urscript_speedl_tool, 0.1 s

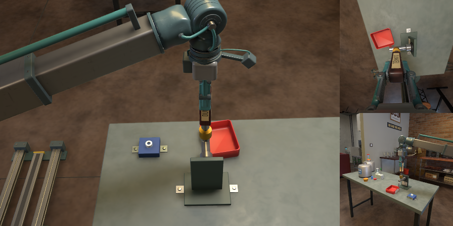R 39 659 671, 0 100 0, -9 0 -100, 27. Base. Camera 919, -5 72 69, 100 7 0

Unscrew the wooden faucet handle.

speedl(in_tool([0.000, 0.000, 0.000, 0.00, 0.00, -0.05]), a=5)
rq_move(135)
set_base([0.000, 0.000, 0.00])
